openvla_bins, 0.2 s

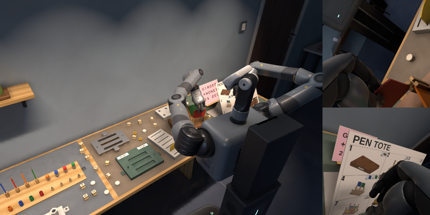R 491 -81 1484, -1 83 56, 11 -56 82, 15, tips 17 31 124, 25 63 125, 6 62 125, -13 41 66. L 250 17 1491, 28 75 60, -29 -53 80, 0, tips 17 -39 123, 24 -54 125, 6 -54 124, -14 -43 56. Base. Camera 1012, 2 -82 -57

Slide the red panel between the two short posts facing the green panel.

128 128 128 128 128 128 40 128 128 128 128 128 128 128 128 128 128 128 128 128 129 129 128 128 128 0 128 128 128 128 128 128 128 128 128 128 128 128 128 128 128
